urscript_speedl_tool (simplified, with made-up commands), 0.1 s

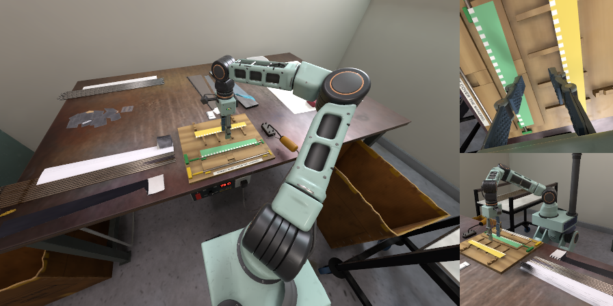R -19 492 552, 0 100 0, -32 0 95, 48. Base. Head -18 50. Camera 1368, 0 77 64, 100 0 0

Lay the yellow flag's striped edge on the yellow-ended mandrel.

speedl(in_tool([0.006, 0.195, 0.009, 0.00, 0.00, 0.00]), a=5)
rq_move(166)
set_base([0.000, 0.000, 0.00])
set_head([0.00, 0.00])
